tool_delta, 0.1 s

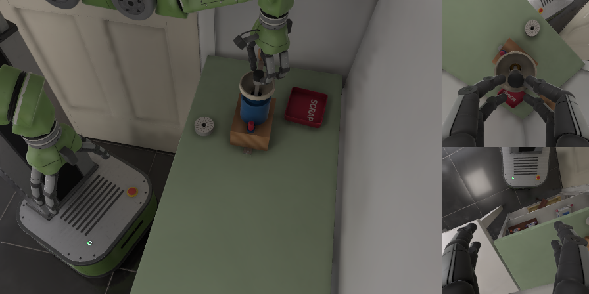R -302 682 365, 0 100 0, 53 0 85, 126, tips 18 -74 147, 18 74 147, -18 74 147, -18 -74 147. L 106 684 660, -1 100 0, -44 -1 90, 32, tips 18 24 146, 18 -24 146, -18 -22 146, -18 22 146. Base. Camera 918, 0 84 54, 100 0 0

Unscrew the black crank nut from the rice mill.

R500500500500500500500 L503491500500500560501t500501500i500499500m500499500r500501500 B500500500
